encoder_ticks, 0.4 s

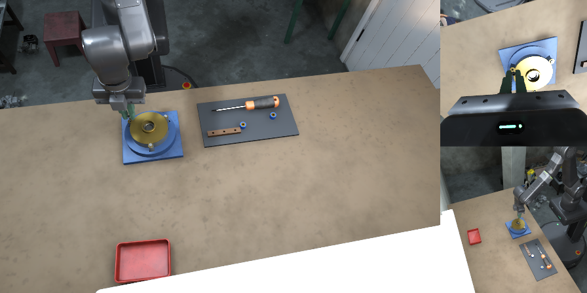R joints -8 35 95 0 50 -164, 514 1 90, 0 0 -100, 13 99 0, 8. Torso joints 420. Base. Camera 986 120 750, -46 13 -88, 18 98 6
1952,2443,3129,2045,2620,182,8,420,0,0,2048

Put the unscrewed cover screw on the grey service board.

1865,2456,3086,2051,2649,751,0,420,0,0,2048
